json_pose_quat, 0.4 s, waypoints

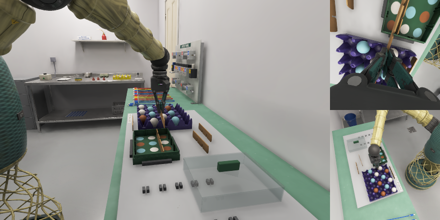R 781 -146 123, 1 0 -100, -97 24 -1, 2. Base. Camera 521 -870 355, 35 89 -30, 93 -36 0
{"arm": {"position": [0.781, -0.146, 0.123], "rotation": [0.004, -0.615, 0.789, -0.002], "gripper": 0.002}, "base": [0.000, 0.000, 0.000]}

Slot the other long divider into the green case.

{"arm": {"position": [0.693, -0.219, 0.103], "rotation": [-0.001, -0.626, 0.780, 0.001], "gripper": 0.000}}
